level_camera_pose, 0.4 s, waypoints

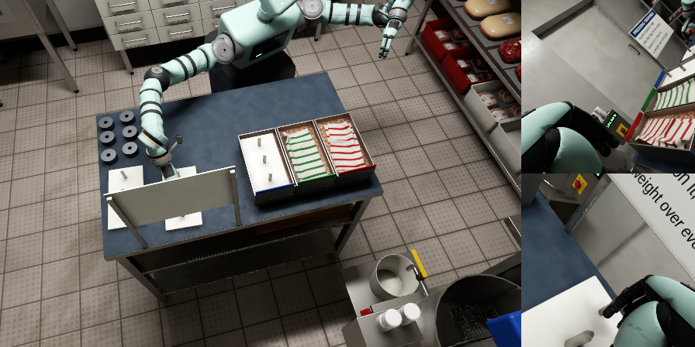R -281 1148 605, 0 100 0, 41 0 -91, 29, tips 13 10 105, 13 66 105, 6 37 62. L 437 958 1049, -13 90 -41, 29 44 85, 24, tips 12 -21 105, 18 -57 105, 4 -57 105. Base. Camera 2075, 0 87 50, 100 0 0
R430787401500600500541500409029t500500500i500500500m500500500 L609740512487590459529544585024t500500500i500500500m500500500 B500500500

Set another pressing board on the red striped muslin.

R430788401500600500541500409019t500507500i500495500 Lt500499500
